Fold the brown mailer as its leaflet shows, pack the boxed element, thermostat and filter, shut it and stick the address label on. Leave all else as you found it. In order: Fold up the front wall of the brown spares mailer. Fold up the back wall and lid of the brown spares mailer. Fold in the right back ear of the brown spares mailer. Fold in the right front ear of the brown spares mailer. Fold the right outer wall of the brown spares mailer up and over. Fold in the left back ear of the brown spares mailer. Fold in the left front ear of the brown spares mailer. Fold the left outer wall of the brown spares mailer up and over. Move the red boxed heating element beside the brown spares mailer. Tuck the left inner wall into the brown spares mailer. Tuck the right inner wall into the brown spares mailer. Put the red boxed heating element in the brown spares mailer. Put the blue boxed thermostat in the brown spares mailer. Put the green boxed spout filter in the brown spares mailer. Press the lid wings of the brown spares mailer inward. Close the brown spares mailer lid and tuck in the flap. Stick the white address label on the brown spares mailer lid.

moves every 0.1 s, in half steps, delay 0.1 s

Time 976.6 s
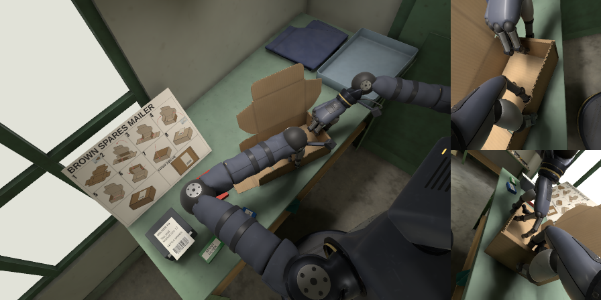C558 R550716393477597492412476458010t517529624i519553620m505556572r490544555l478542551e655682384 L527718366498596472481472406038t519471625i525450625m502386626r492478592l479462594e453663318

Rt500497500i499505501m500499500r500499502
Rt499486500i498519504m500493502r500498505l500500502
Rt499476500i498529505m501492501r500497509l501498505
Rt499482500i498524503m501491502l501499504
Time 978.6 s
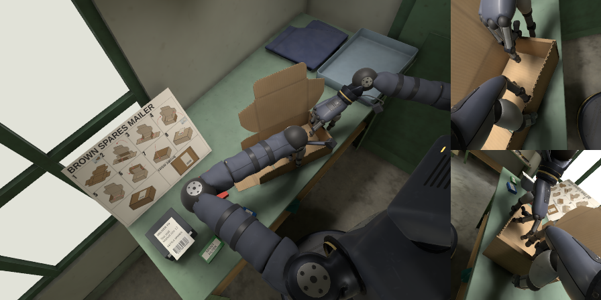C558 R552712393481598492411479459038t515508624i515585625m507535573r490541568l478539560e655679385 L528718367498596472480472406038t520470625i526449625m503385626r492477592l479462594e453663318

R505442504494500509500m500507502
R506448505495500506500m500505501
R504468505m500503500
R500490503498500501500
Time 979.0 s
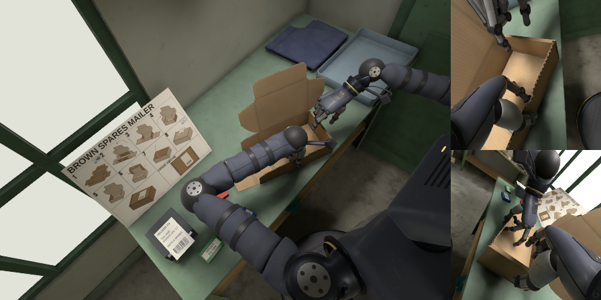C558 R553700394475596489413473460041t515508624i515585625m507542574r490541567l478539560e657676385 L528718367498596472480472406038t520470624i526449625m503384626r492477592l479462594e453663318

hold
hold
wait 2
R497504502
hold
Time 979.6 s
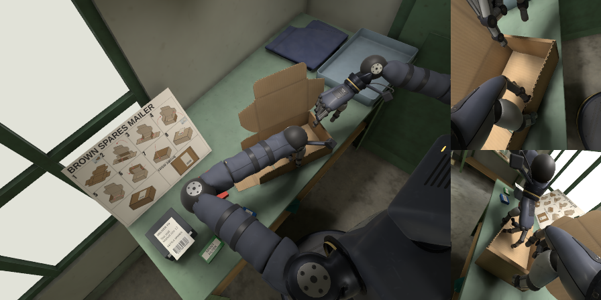C558 R553700394475596489413472460041t515508624i515585625m507543574r490541567l478539560e657676385 L528718367498596472480472406038t520470624i526449625m503384626r492477592l479462594e453663318

R497504502
hold
hold
R504500505500502500500
